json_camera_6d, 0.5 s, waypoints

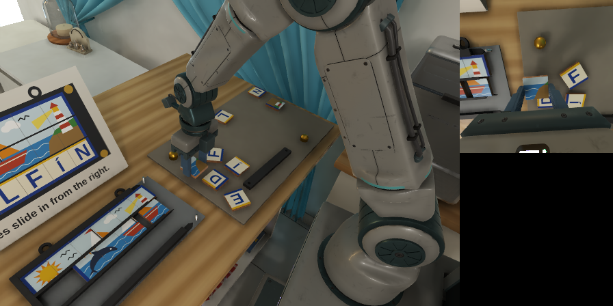R -86 29 781, -9 71 70, 59 -53 61, 49. Camera 626, 9 -71 -70
{"arm": {"position": [-0.086, 0.029, 0.781], "rotation": [-0.803, -0.467, 0.371, 0.590, -0.531, 0.609], "gripper": 0.049}}

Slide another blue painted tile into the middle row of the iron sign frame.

{"arm": {"position": [-0.112, 0.062, 0.757], "rotation": [-0.805, -0.464, 0.371, 0.587, -0.530, 0.612], "gripper": 0.041}}
